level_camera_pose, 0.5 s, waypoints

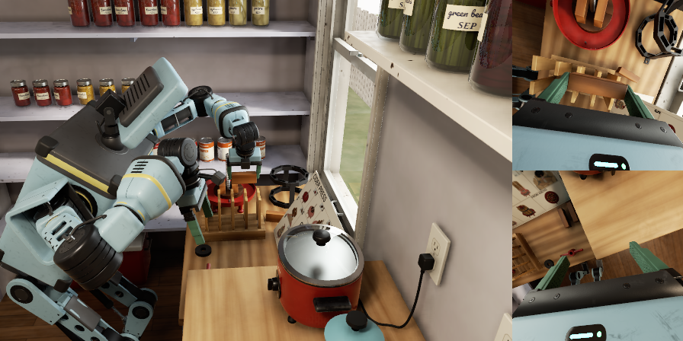R -125 635 924, 26 97 -2, -7 0 -100, 110. L -38 769 1451, -4 95 32, 99 0 12, 93. Base. Camera 1004, 0 46 89, 100 -1 0
R469659481526597498493500400110 L490692613496595532599500512093 B500500500

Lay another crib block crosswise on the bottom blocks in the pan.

L476694645496594533600501510084
